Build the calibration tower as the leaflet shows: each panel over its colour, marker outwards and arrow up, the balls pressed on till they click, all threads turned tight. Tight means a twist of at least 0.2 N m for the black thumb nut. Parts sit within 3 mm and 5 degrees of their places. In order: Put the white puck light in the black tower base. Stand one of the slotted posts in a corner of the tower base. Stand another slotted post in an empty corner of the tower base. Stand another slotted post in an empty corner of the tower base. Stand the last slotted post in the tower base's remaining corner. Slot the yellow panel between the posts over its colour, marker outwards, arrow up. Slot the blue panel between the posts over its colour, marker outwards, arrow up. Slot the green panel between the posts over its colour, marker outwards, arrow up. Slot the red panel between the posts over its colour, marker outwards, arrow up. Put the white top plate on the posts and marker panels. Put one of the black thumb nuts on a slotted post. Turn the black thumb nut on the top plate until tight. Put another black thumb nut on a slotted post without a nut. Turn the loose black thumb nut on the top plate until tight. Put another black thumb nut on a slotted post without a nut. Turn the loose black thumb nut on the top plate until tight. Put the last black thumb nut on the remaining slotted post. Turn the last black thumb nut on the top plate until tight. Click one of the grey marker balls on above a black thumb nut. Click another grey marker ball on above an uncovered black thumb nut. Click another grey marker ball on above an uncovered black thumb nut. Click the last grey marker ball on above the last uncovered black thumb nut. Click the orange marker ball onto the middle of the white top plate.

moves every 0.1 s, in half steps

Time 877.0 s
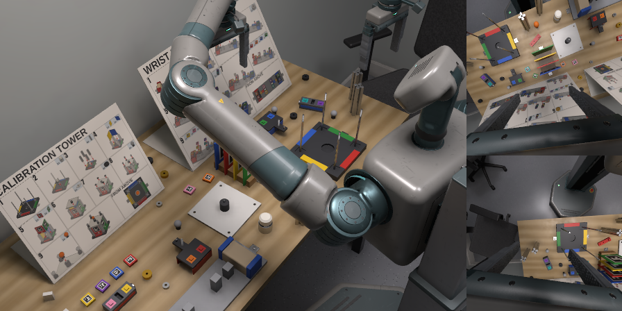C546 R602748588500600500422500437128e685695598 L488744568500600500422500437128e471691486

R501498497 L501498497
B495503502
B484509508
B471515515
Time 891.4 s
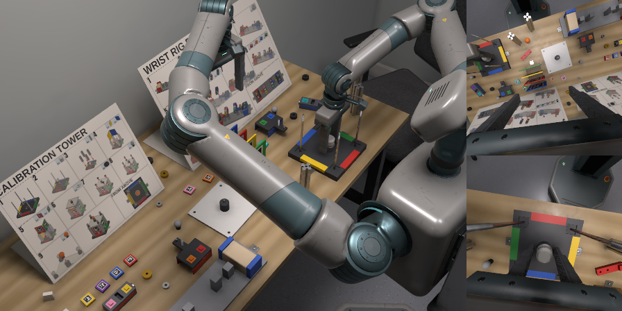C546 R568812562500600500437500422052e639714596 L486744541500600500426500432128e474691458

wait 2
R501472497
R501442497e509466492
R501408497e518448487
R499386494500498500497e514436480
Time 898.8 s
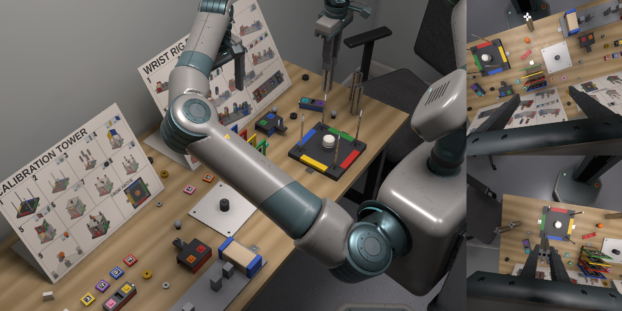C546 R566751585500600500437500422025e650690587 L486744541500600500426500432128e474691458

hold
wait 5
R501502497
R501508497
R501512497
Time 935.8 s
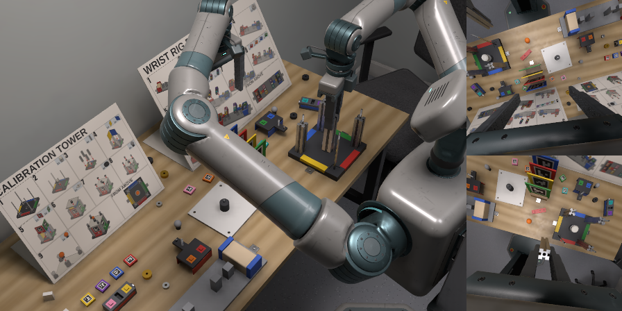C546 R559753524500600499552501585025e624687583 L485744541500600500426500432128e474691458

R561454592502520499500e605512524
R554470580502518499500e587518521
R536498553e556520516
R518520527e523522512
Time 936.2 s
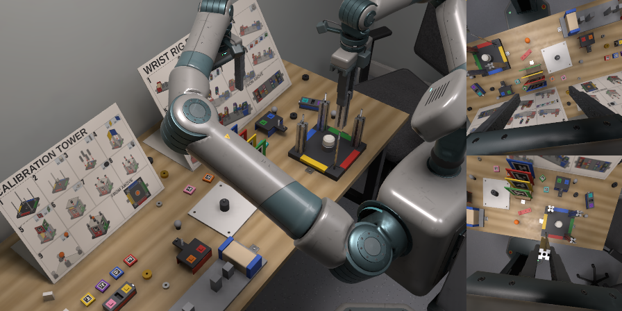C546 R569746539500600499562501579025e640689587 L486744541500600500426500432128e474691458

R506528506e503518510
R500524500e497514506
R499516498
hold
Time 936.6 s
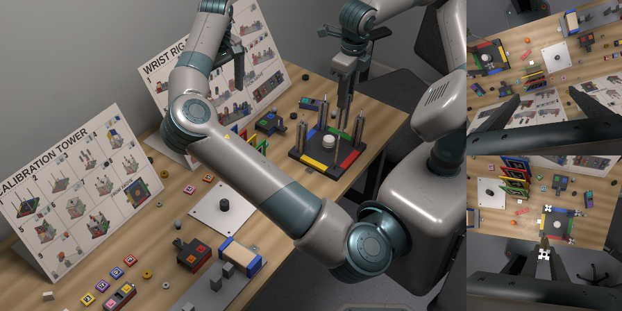C546 R570751541500600500563500578025e640691588 L485745541500600500426500432128e474691458

R501504497
hold
hold
hold
hold
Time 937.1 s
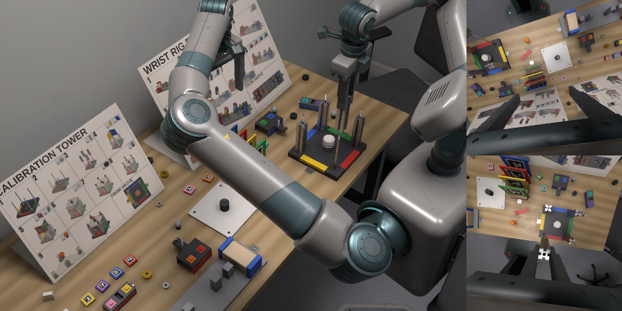C546 R570751541500600500563500578025e640692588 L486744541500600500426500432128e474691458

hold
hold
hold
R500498496
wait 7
R501500497
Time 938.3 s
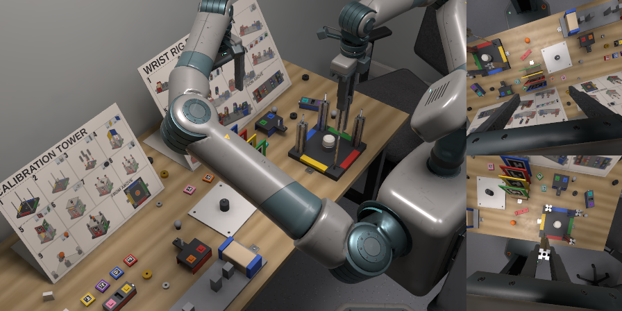C546 R570752541500600500563500578025e640691588 L486744541500600500426500432128e474691458

R501504497
R501510497
R501512497
R501514497
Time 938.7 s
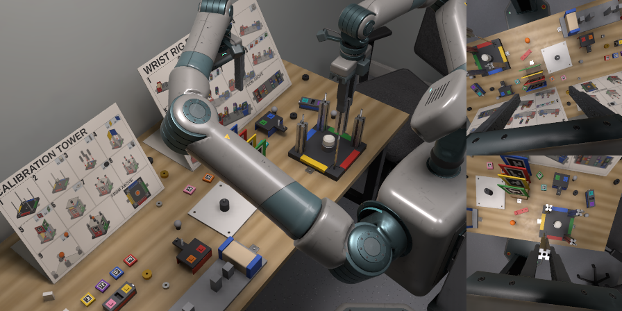C546 R570753541500600500563500578025e640692588 L486744541500600500426500432128e474691458

R501512497
R501508497
hold
hold
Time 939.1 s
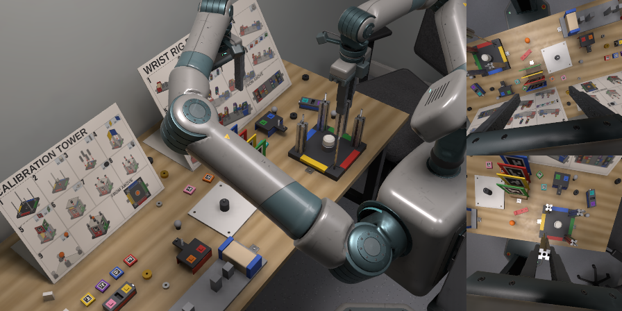C546 R570755541500600500563500578025e639693589 L486744541500600500426500432128e474691458

hold
R501522497
R501548497
R502580499e490542518
R502600499e487554521
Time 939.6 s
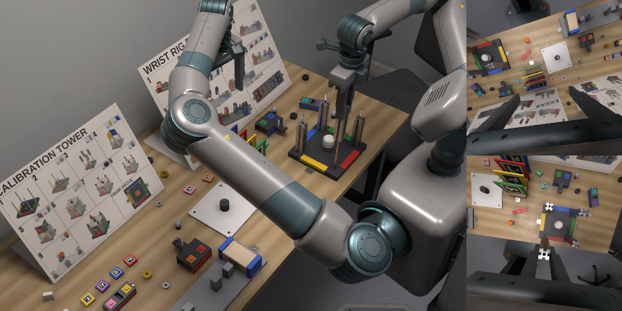C546 R570762541500600500563500578025e638697590 L486744541500600500426500432128e474691458

R502612499e485560523
R502616496e483566522
R501612497e482566520
R502604496500500500500e482564517
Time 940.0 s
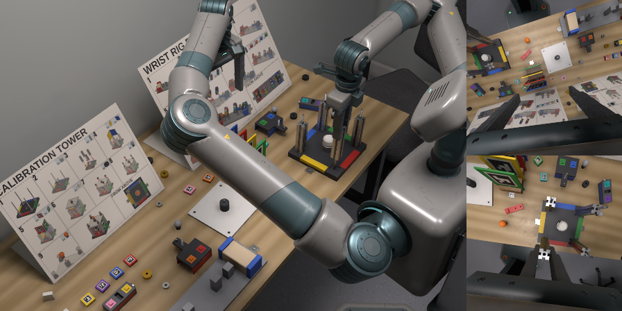C546 R570779541500600500563500578025e636707594 L485745541500600500426500432128e474691458

R502578496e484550512
R501552497e488534507
R501524497
hold
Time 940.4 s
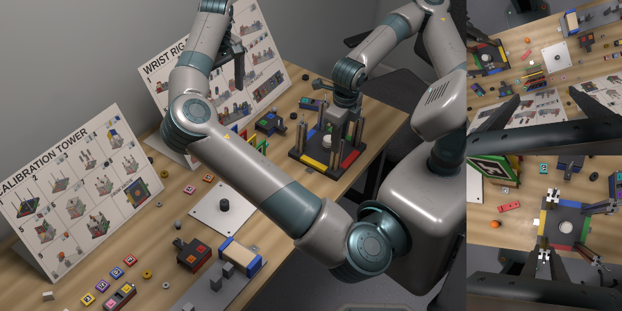C546 R570793541500600500563500578025e633713595 L486744541500600500426500432128e474691458

hold
hold
hold
R501500497500500500513
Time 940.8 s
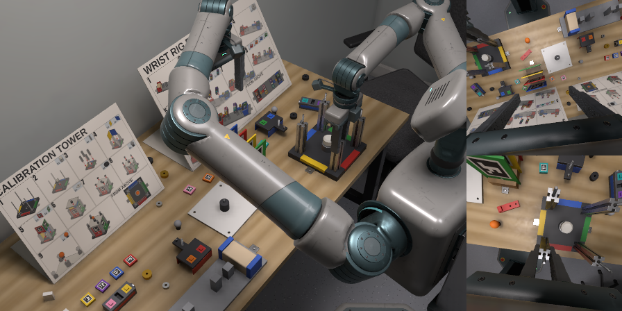C546 R570793541500600500563500578028e633713595 L486744541500600500426500432128e474691458

R501498497
hold
hold
hold
hold
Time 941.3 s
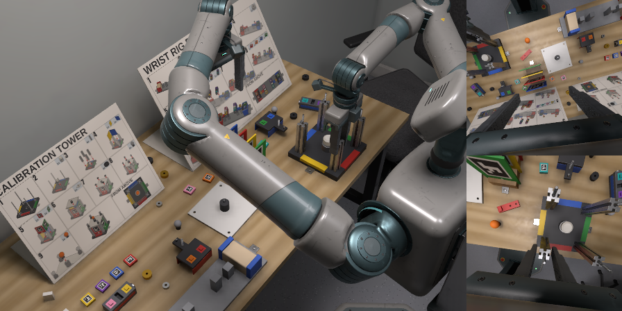C546 R570793540500600500563500578038e633713595 L486744541500600500426500432128e474691458

R502472499 L488502475500498500500
R502444499500504500497 L474508448500494500500
R499408498500522500500 L456512417500490500500
R495386496500542500500e516430479 L445516395500488500500
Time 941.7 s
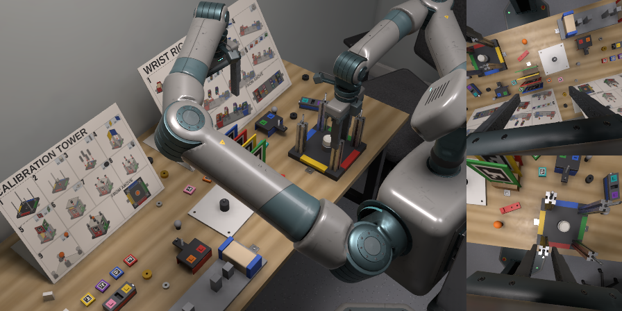C546 R570785541500600500566500575038e635709594 L482746535500600500428500430128e470692451

R476380495500556500500e500420472 L438518383500488500500e452516391
R452386498499564498500e476422468 L435520381500488500500e455520385
R421416500499568498493e443436466 L434520379500488500500e460524384
R395446503500570500489 L434520379499486498500e465528386
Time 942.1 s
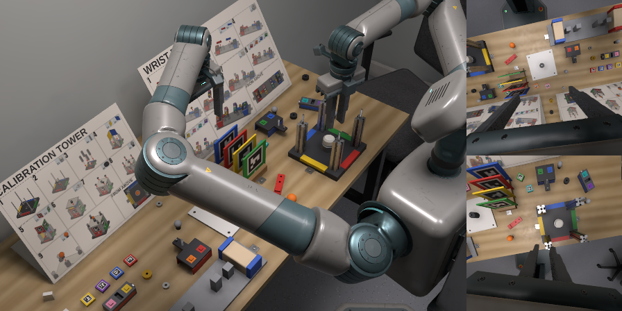C546 R563767541500600499588500548028e633696589 L471749515499600501433500425128e462694431

R378480505502570499500 L435520378499486498500e472530384
R370500504502570499500 L436520380499486498500e477532386
R369514505501570502500 L436520380500486500500e483534387
R369522505501570502500 L436520380498486501500
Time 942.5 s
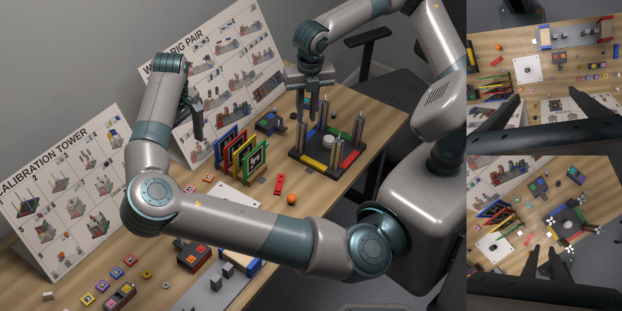C546 R542765541501600499600499509024e616691583 L460753495500600501440501420128e457700410

R371528506501570502500 L438520379498488501500
R371530506501568502500 L440518382497488499500
R371532506502568503500e393516452 L442518390500488500500
R374536507502568503500e395520448 L450514404500490500500
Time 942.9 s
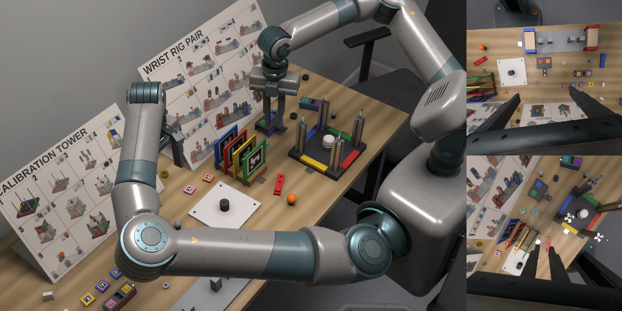C546 R520769542501600499595498469024e597693576 L449757475500600501446501416128e457707392

R387542506502564503500e406526451 L467510436498492501500
R406546506502556503500e419532457
R440548505502538503500
R473548505
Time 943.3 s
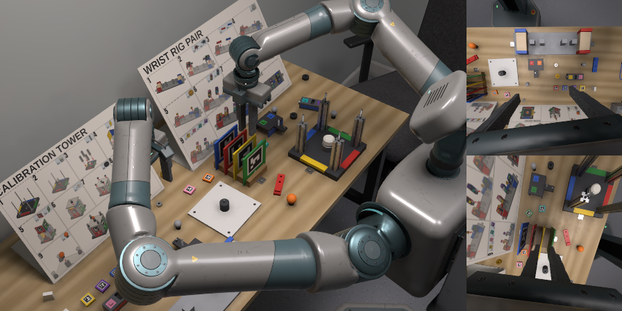C546 R503777543501600499579499439024e583697568 L444758467500600500449500414128e457710385

R494538501 L504496500
R502528499
R504516500
R503508501
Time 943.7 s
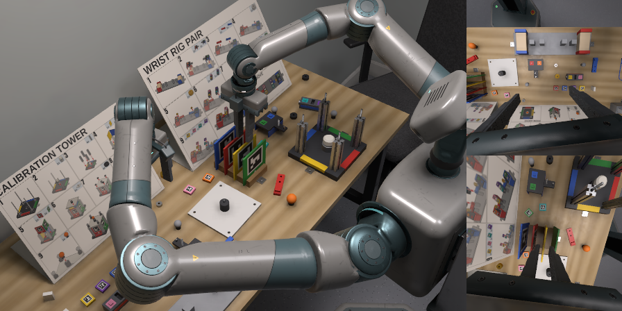C546 R502782543500600500578500437024e582700569 L444758467500600500449500414128e457710385

R503504501500500500500
hold
hold
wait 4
R504498502 L506494499
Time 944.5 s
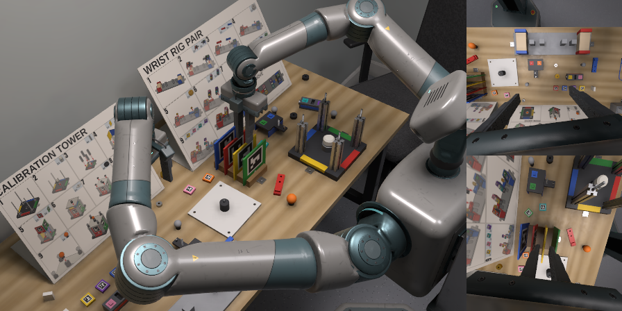C546 R502783543500600500578500437024e582701569 L444758467500600500449500414128e457710385

hold
hold
hold
hold
R504518500 L503498501
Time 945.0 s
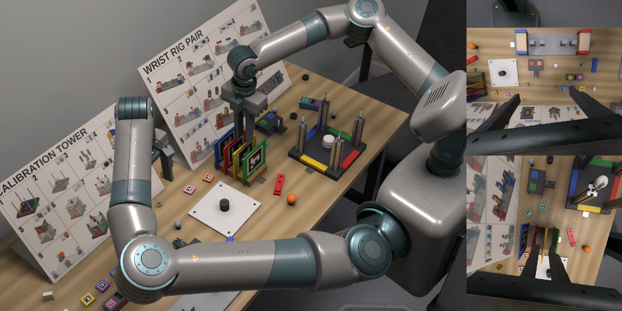C546 R502783544500600500578500437024e582701569 L444758467500600500449500414128e457710385

R504536500
R504550500e489528504
R503550501e488526503
R503542501
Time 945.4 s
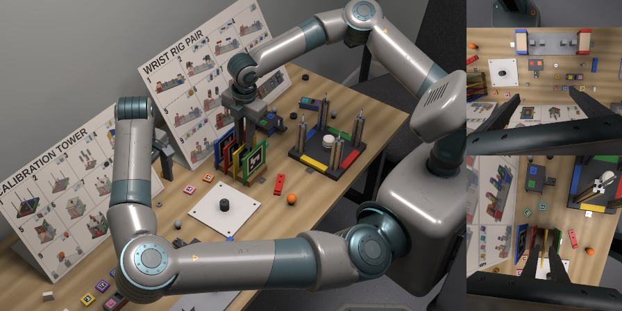C546 R502790544500600500577500437024e581704570 L444758467500600500449500414128e457710385

R503532501
R504520500
hold
R502502499
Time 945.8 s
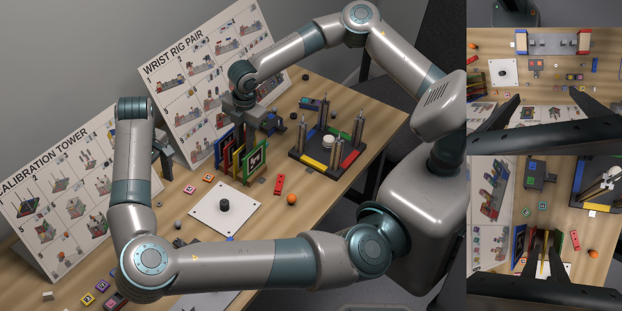C546 R502795544500600500578500437024e580706570 L444758467500600500449500414128e457710385

hold
hold
hold
R503498501500500500476
hold
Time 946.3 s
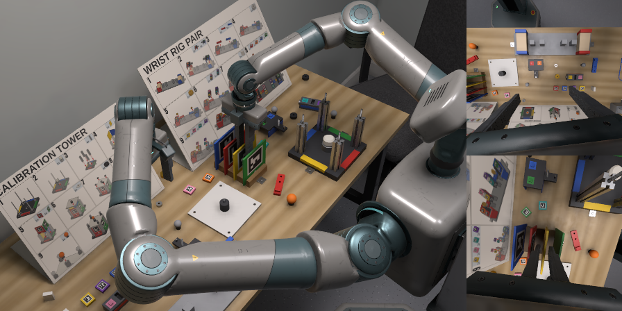C546 R502795544500600500578500437006e580706570 L444758467500600500449500414128e457710385

hold
hold
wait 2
R503470498
R504438500
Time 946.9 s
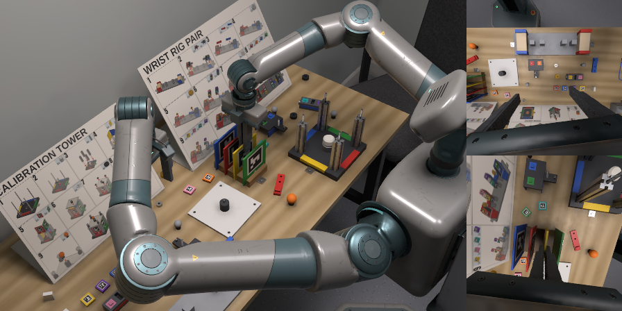C546 R502793544500600500578500437004e580706570 L444758467500600500449500414128e457710385

R504398500e513450487
R508376502500502500500e515438482
R513366506500514500500e522432482
R520368511500532500500e528432484
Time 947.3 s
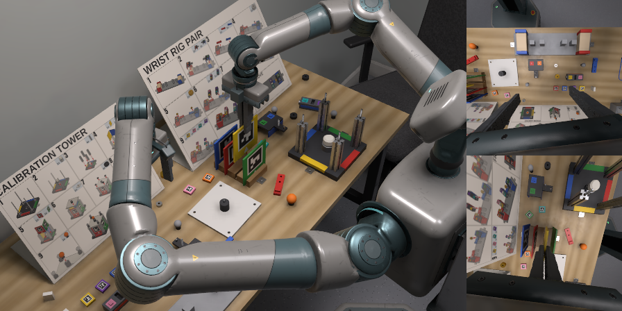C546 R503773545500600500575500434004e584696568 L444758467500600500449500414128e457710385

R529374518500550500500e535432484
R538380522500562500500e540432486
R546386526500570500500e547434489
R555394526500574500500e552436490
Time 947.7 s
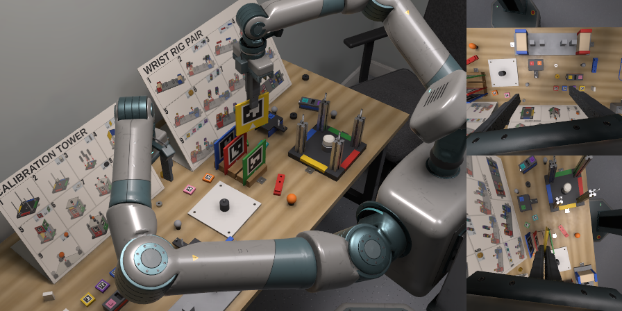C546 R509753548500600500546500411004e591684566 L444758467500600500449500414128e457710385

R571406526500574500500e565438496
R585418522500574500500e579440500
R602438516500574500500e591446505
R613458510499574498500e599450507
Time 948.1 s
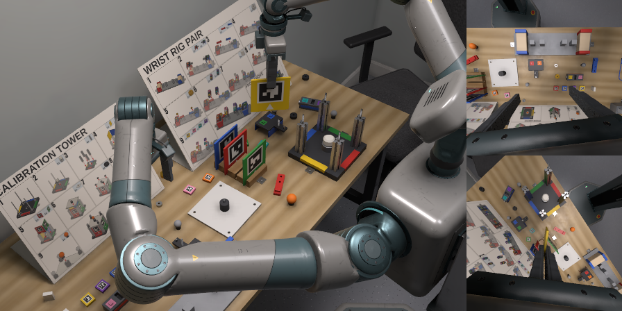C546 R523741552499600501504501400004e605673566 L444758467500600500449500414128e457710385

R619480502499574498500e604458506
R622494495499574498500e605462505
R623508493499574498500e606468503
R622516491499572498500e605472501
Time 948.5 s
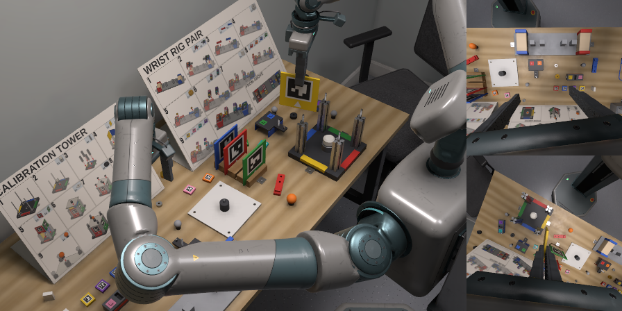C546 R543740552500600501462501408004e624665567 L444758467500600500449500414128e457710385

R613526491499562498500e596482502
R597536492500550500500e579490505
R566542494500532500500e548502507
R535544496e518508510
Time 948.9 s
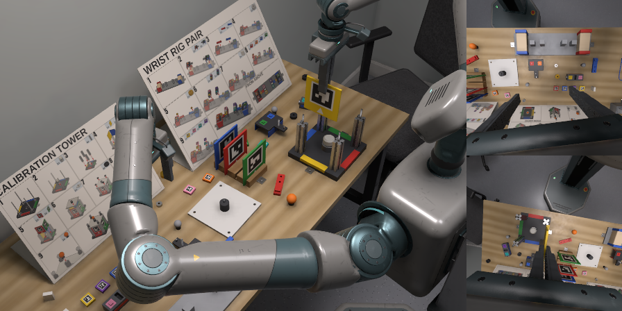C546 R557746550500600501438500421004e639663567 L445758467500600500449500414128e457710385

R513536499499506498500e499510510
R504526500e492510510
R503514501e494506506
R504508500
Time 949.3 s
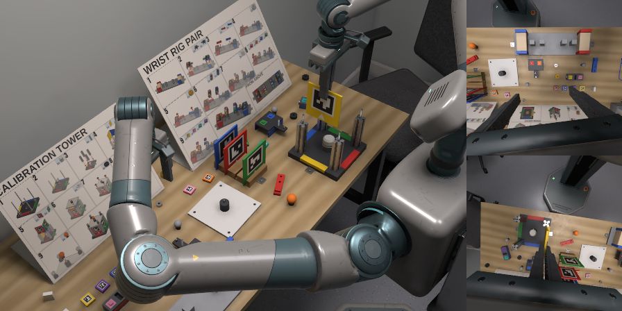C546 R558751550500600500437501422004e639664568 L444758467500600500449500414128e457710385

hold
hold
R502500499
hold
hold
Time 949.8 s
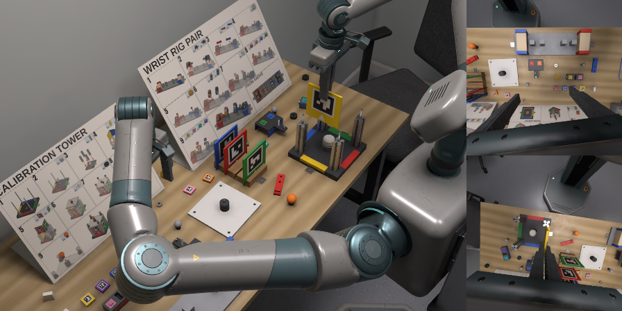C546 R558751550500600500437501422004e639664569 L444758467500600500449500414128e457710385

R503498501
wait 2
R504520500
R504540500499500503500
R504550500
